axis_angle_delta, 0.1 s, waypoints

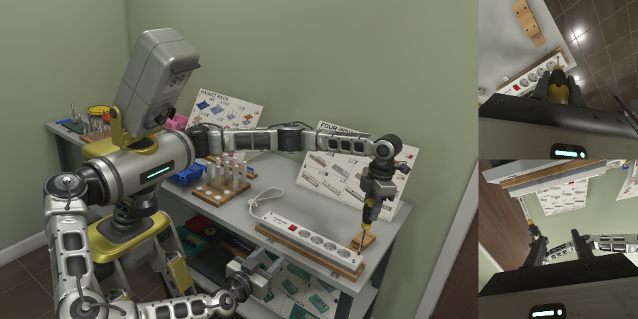R 426 105 146, 1 100 0, -100 1 -1, 50. L 583 383 217, 0 0 -100, 70 -71 1, 33. Base. Camera 774 -537 793, -53 72 -45, 79 61 5

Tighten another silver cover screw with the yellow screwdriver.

right position: 0.0 0.0 0.0; rotation: -0.56 0.55 0.62 1.0
left position: 0.0 0.0 -0.1; rotation: 0.00 0.00 -1.00 49.9; gripper: 2.3
